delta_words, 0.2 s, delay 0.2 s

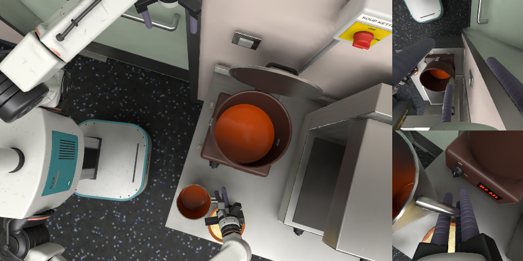R 102 1127 -118, -11 71 70, 41 -61 68, 19. L -55 724 374, 0 100 0, 11 0 99, 116. Camera 1248, 1 99 10, 100 -1 0

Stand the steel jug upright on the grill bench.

R left 6 down 24 near 4 ccw 1 tipleft 1 close 19 L right 0 tipaway 0
